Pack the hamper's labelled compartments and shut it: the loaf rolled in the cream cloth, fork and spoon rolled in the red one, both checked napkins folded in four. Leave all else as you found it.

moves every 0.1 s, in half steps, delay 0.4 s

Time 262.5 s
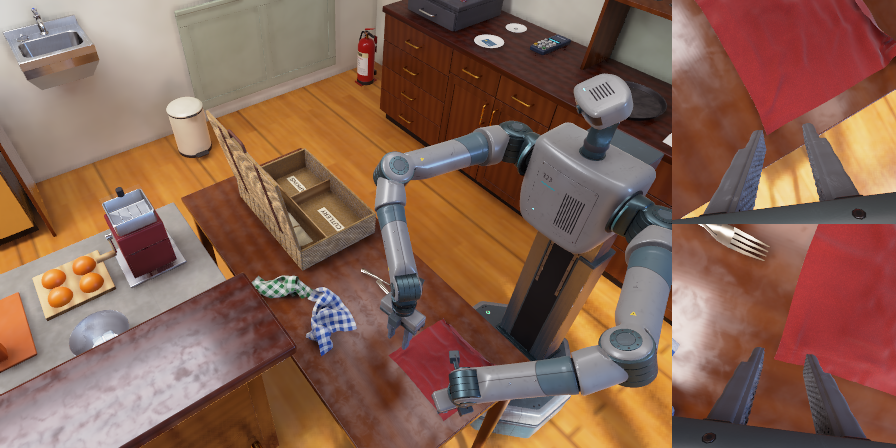C545 R538833451500600500572500431044e536730527 L571828397509596526597486520043e645733381

R500474580501460498504 L539462549492536509504
R499476582501460498500e486480573 L540464552492536509500
R499478582500458500504 L537464552493536510504
R499480579500458500500 L535464551493536510500e512466501
R500482578500458500503 L533464547492536509506
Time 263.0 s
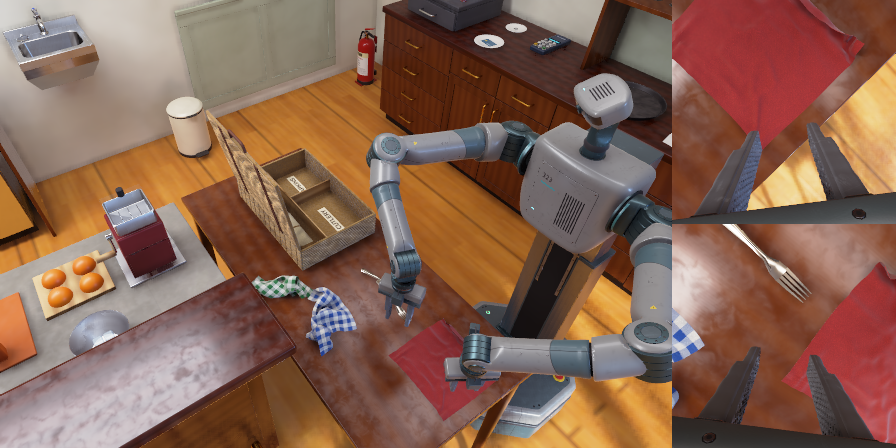C545 R539826466500600499590500456056e531724542 L579819406507598517600494495056e652723378

R499484572503460499500 L530464545493534507500
R498484569503460499503 L528466544495532504507
R497486568501458498500 L526466543496532502500
R495486567500458500503 L528468541496532502506
R495486567500458500500 L526468543496532502500
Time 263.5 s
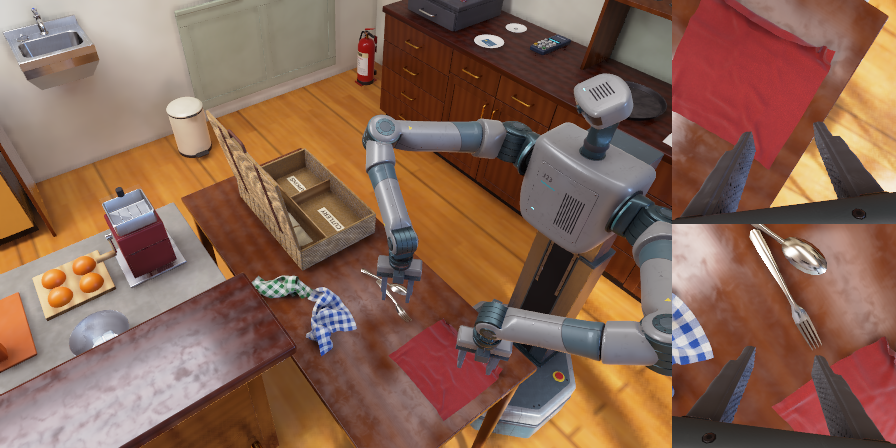C545 R538822482500600499599500486063e529720559 L586812417503600509595500468066e656715377

R495486567500460500503e504492561 L525468544498532503506
R495486567500460500500 L524470546498532503500
R493488566500460500503 L524472543496532502507
R492488568502458501500 L522472542496532502500e488476514
R492490568502458501504 L521472544497532501506
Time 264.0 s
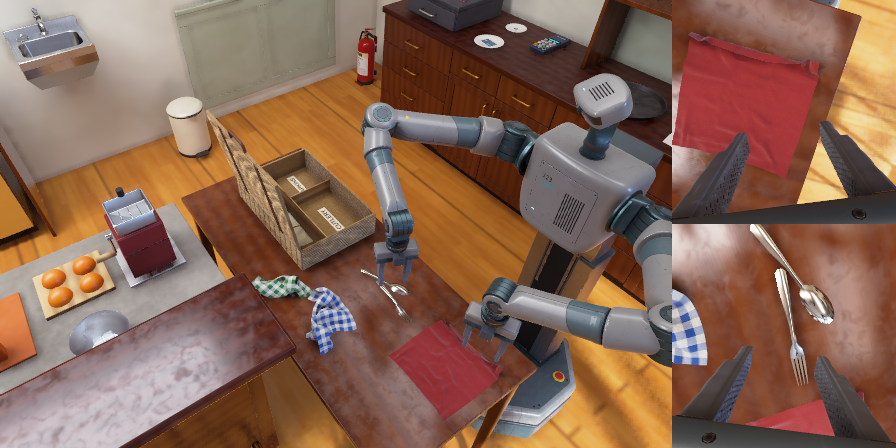C545 R537819497500600499599500517072e528719574 L591805426502600505585500447085e657710378

R491492566502458501500 L521474544497532501500
R492494565501460498500 L519476542496532502503
R491496555501466498500 L517480536498526503500
R494496540500476500500 L513486526499520502500
R499498523500486500500 L509490516500512500500
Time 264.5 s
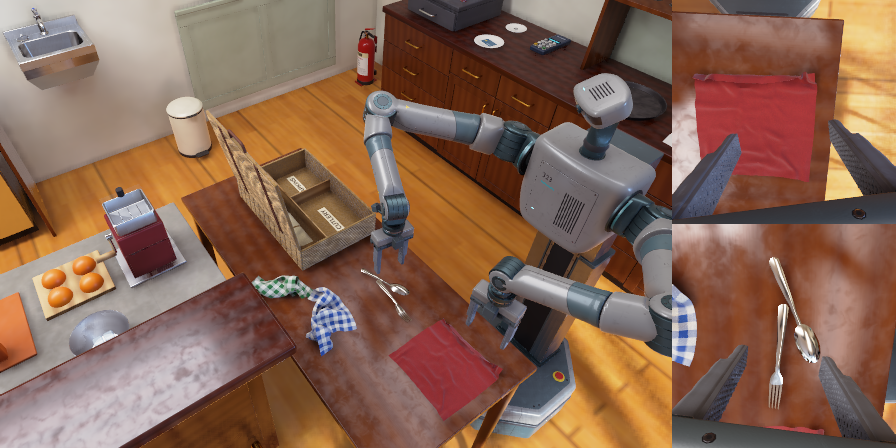C545 R535817511500600499589501546079e530718589 L596799435501600502569500428098e656705380

R500498510 L507496507500506500500
R502498504502498501500
hold
R503498499 L503498499
hold
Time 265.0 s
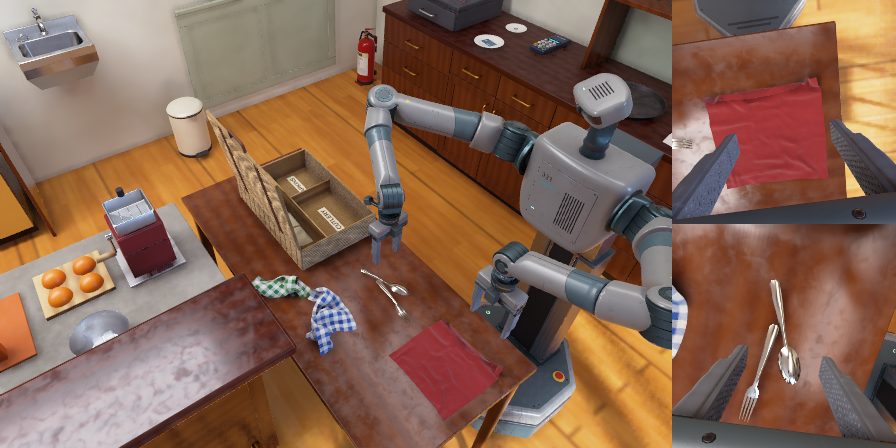C545 R533816521500600499578500563079e532719601 L598796441500600500557500418101e654702382

hold
hold
L502500497
hold
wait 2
L503498499
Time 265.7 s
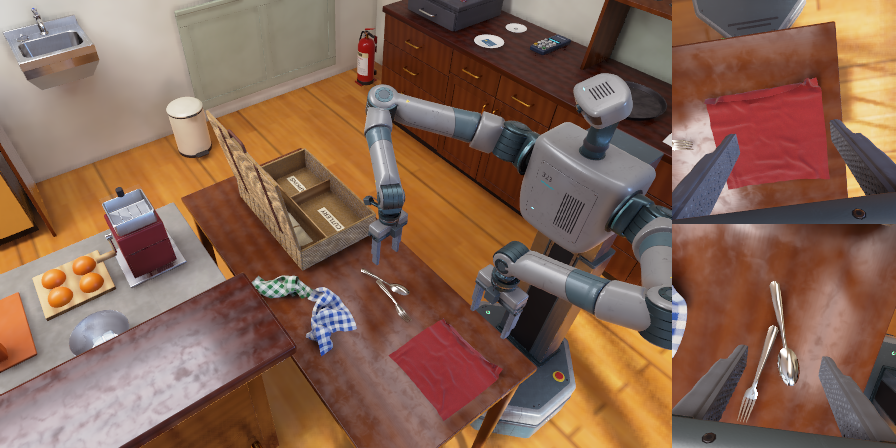C545 R533817521500600500577500563079e532719601 L598796441500600500557500418101e653702382

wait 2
R507500490500502500496 L507498486502500501497
R511502476500504500487e492498470 L513500470503500502493
R517510461500506500500e488496448 L520502450507500505500
R520514450500508500490 L523504435508500506495
R522522447500510500500 L526504428510500507500e584524459
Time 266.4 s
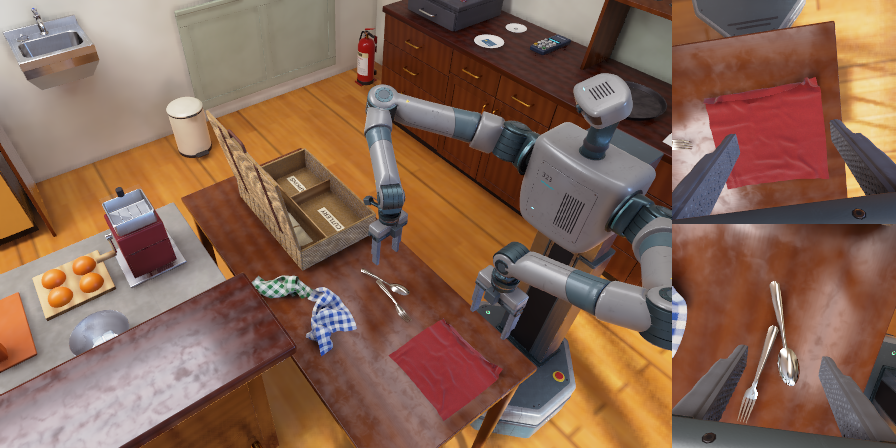C545 R533817521500600500577500563076e532719601 L598796441500600500557500418099e654702382

R520528450500512500491 L527506426508500506495
R517534454500512500500 L528506427508500506500
R515538457498510499492 L530506428508500506497
R514540459498510499500 L532508430507500507500
R512544462499510502496 L532508430509500508500
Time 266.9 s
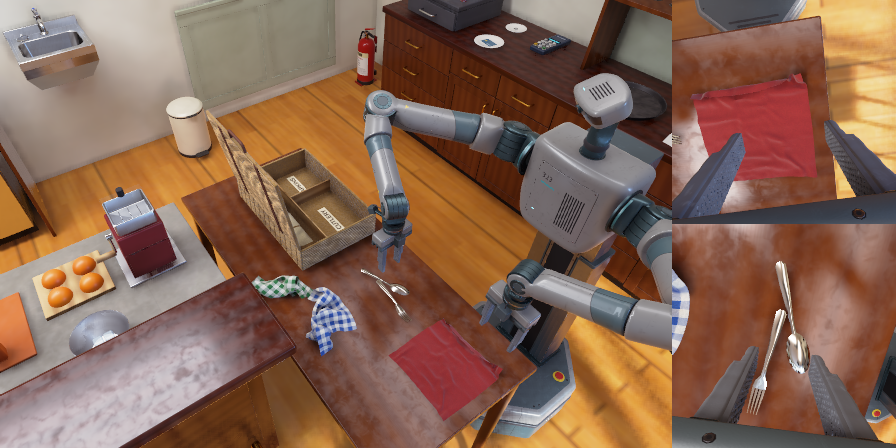C545 R536820512500600500581500559047e530719591 L602797429497600505557506418083e666706375

R509546465499508502500 L534508429510500507500e586530481
R509548470499506502495 L533510431510500507500
R507556473500506500500 L534510433510500507500
R506562477500506500500e496538456 L531510441508500506500
R504572483500506500500e497542459 L523506455507500505500
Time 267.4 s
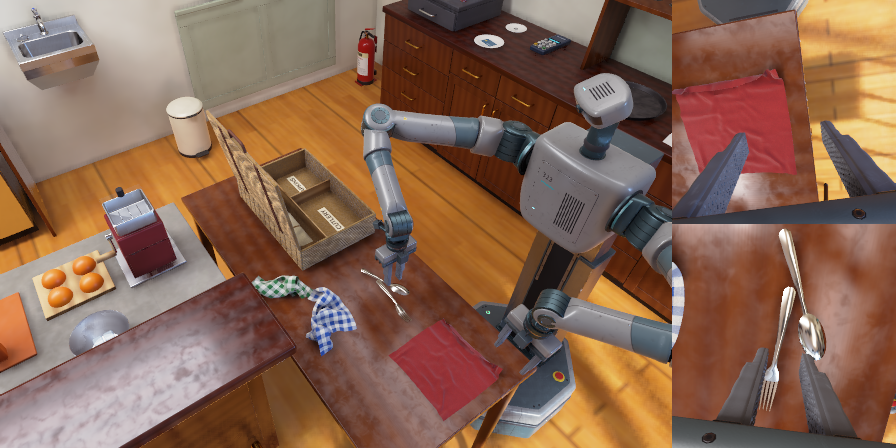C545 R539829503500600500585500552035e528723580 L608799414492599512556515418081e686712368

R503572492e498542472 L514504476505500503500
R501564498e498540482
R502550501497500501497e500532486
R502528501497500501497e500518493 L501496503
Re501512496
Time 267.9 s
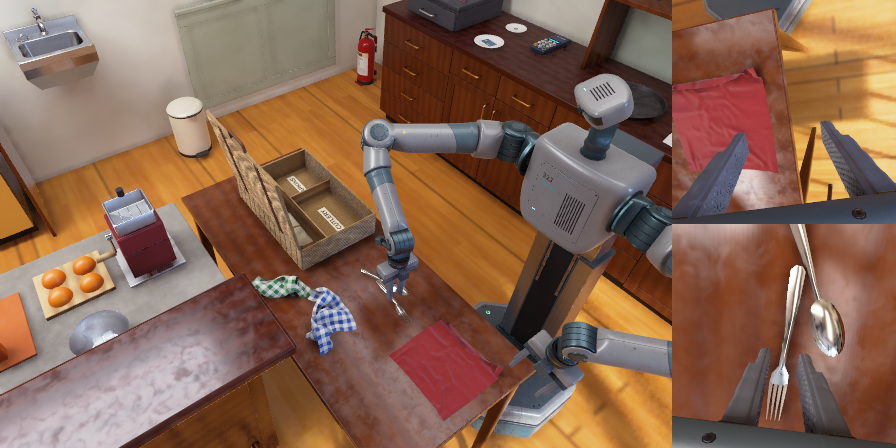C545 R540842497500600501587499548030e527731570 L614801401487597519555523420081e703719366

hold
hold
R501498503
hold
hold
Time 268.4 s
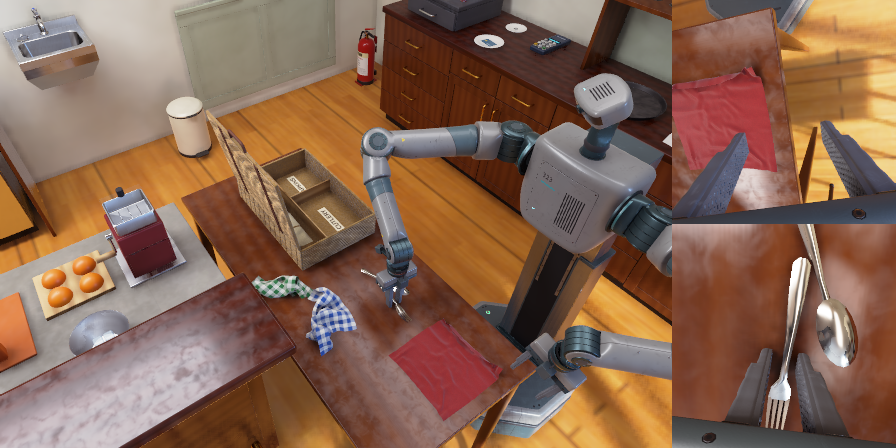C545 R540850497500600500588500548027e527737568 L614801400487597520555524420081e705719366

hold
hold
hold
L501498503
L499498504
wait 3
R502498501500500500493
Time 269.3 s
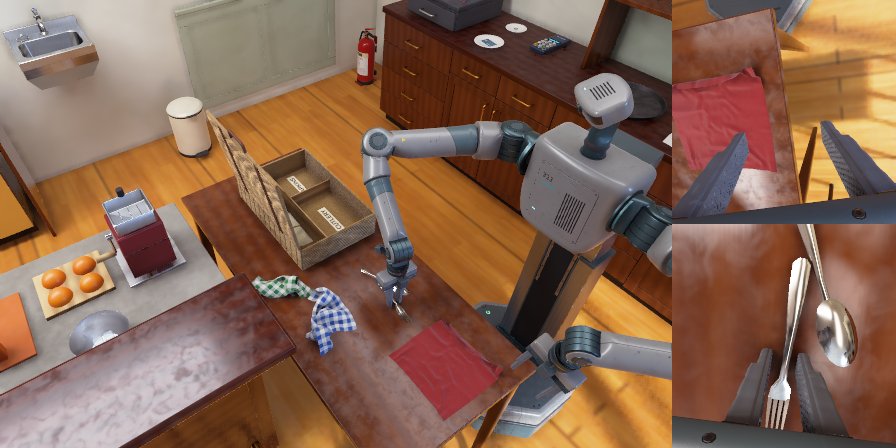C545 R540850497500600499588500548027e527737568 L614801400487597520555524420081e704719366

hold
R502498501500500500494
hold
R501500503500500500495
hold
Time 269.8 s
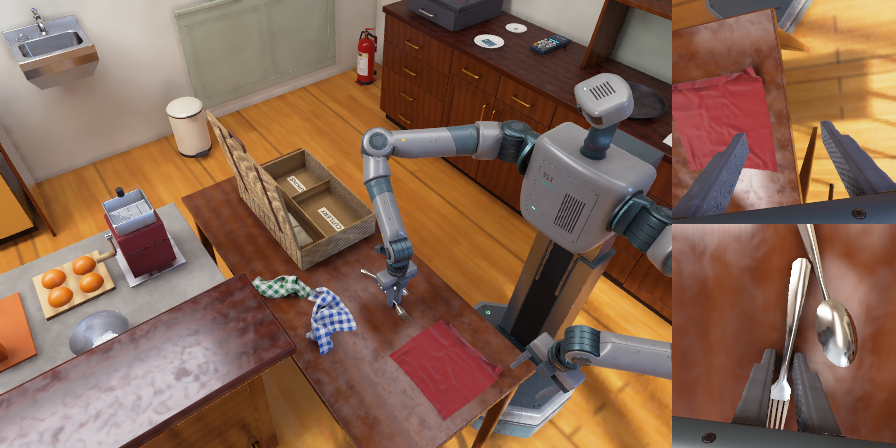C545 R540850497500600500588500548020e527737568 L614801400487597520555524420081e704719366

R501500503500500500497
hold
R501498503500500500497
hold
hold
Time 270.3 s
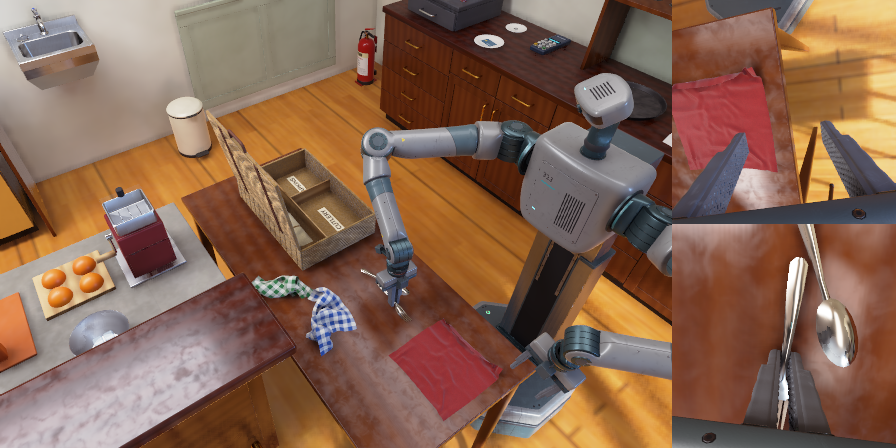C545 R540850497500600500588500548009e527737568 L614801400487597520555524420081e704719366

R502498501
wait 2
R504484498
R510468492
R515448486
R520438478500498500500
R528444466500496500500
R538458456e505476447
R545474446500496500500
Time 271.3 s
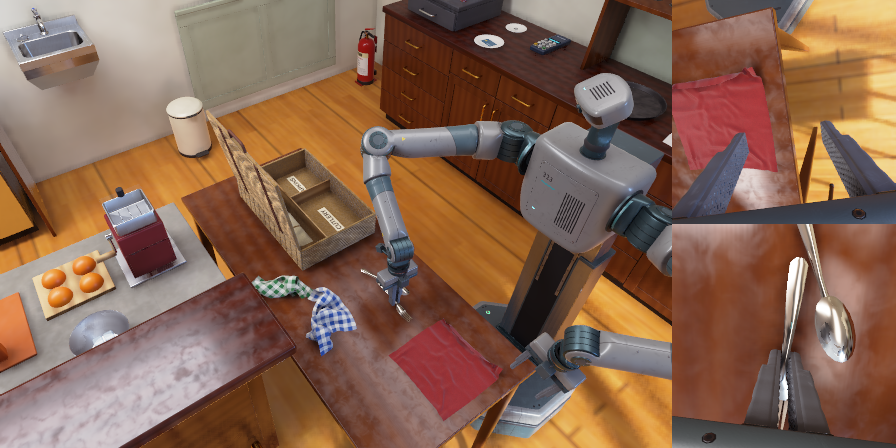C545 R541847496501600500588500548009e527736568 L614801400487597520555524420081e704719366

R548484441500496500500
R550490438500496500500
R550494438500496500500
R551496440500496500500
R552496439498496499500e516504428
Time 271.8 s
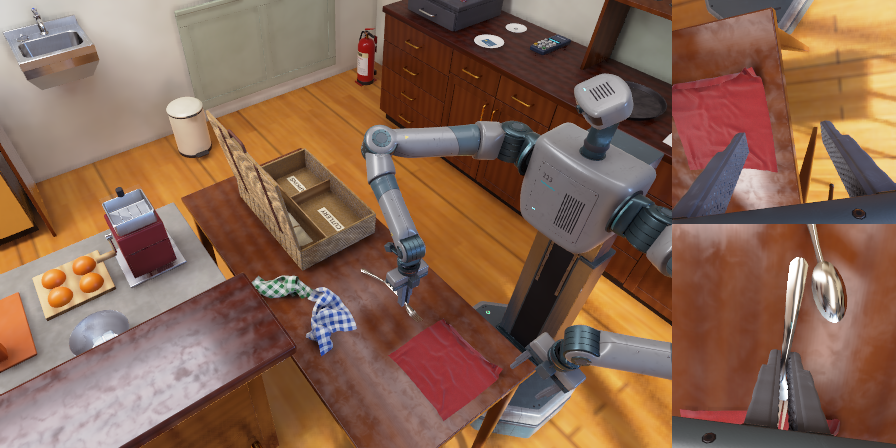C545 R548838487500600500586500550009e527730561 L614801400487597520555524420081e704720366

R552498439498496499500
R552498439497496501500
R553498441499496502500
R551496440499496502500
R549496439500496500500
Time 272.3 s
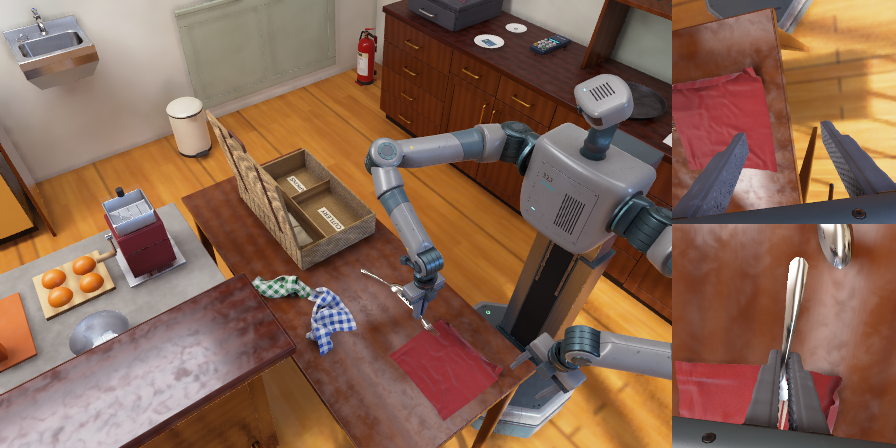C545 R558837474501600500585499553009e530731546 L614801400487597520555524420081e704720366

R551496440498496499500e531508427
R549498439498496499500
R551500440
R548512441
R545526446
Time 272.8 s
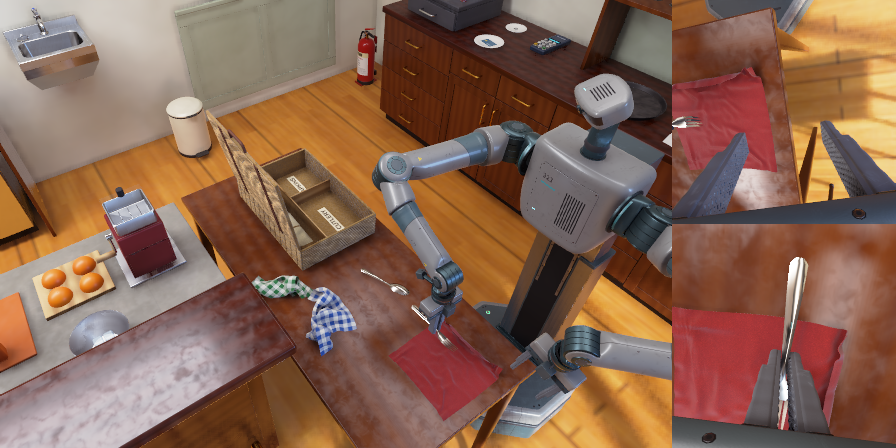C545 R569837460500600500583500555009e535732530 L614801400487597520555524420081e704719366

R539542454
R531552463
R520552478e525538464
R510542490e517528475
R504524498e508518488 Le498502499
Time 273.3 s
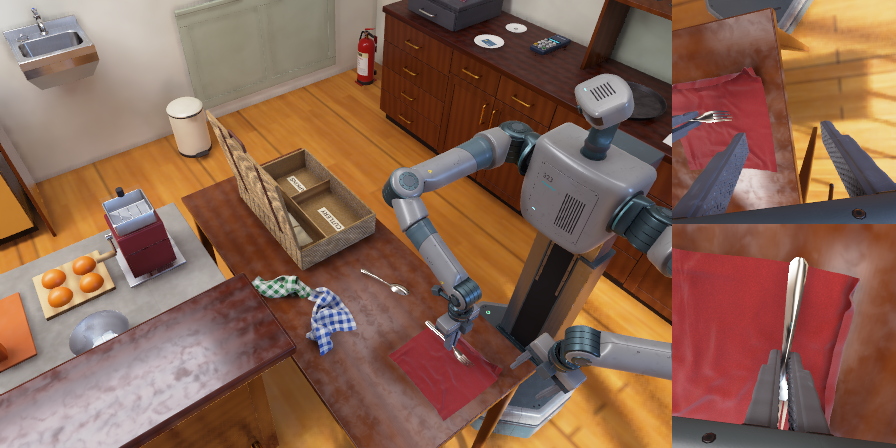C545 R579840447501600500582500557009e542735516 L614801400487597520555524420081e704719366

hold
R501500503
hold
hold
hold
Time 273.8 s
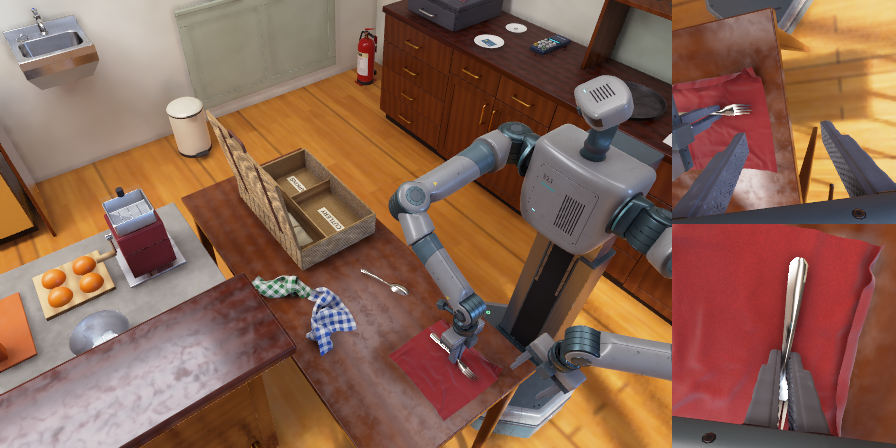C545 R583849443501600500583500556009e546742509 L614801400487597520555524420081e704720366

R501498503500500500516
hold
hold
hold
hold
hold
